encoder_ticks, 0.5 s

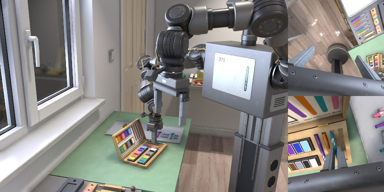R joints 44 74 -91 128 -58 -36 12, 242 -411 45, 0 0 -100, -85 -53 0, 8. L joints 129 10 -128 75 -72 44 149, 598 177 457, 0 0 -100, 0 -100 0, 110. Torso joints 806. Base. Camera 1089 809 756, -51 -81 -29, -85 53 2
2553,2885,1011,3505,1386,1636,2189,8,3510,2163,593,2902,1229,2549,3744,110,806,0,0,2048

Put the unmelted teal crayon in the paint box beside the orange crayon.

2541,2877,1008,3495,1402,1627,2178,6,3510,2163,593,2902,1229,2549,3744,110,806,0,0,2048
